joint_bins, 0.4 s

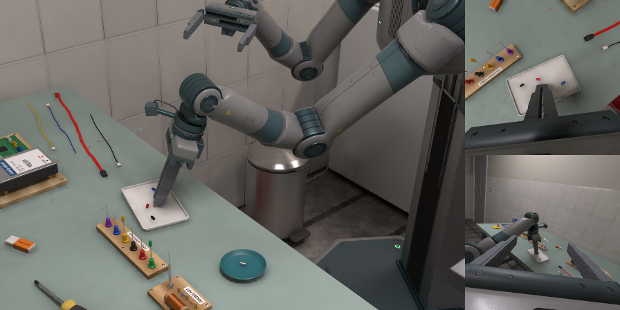R joints 20 22 -10 127 -101 60 -33, 556 -44 263, 38 92 -7, 92 -37 11, 128. L joints 36 -14 22 98 -21 -106 158, 700 279 24, 36 3 -93, 6 -100 0, 5. Torso joints 718. Camera 668 1454 828, -9 -85 -51, -99 10 1

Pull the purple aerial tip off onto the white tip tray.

128 128 128 128 128 128 128 255 128 128 128 128 128 128 128 40 128
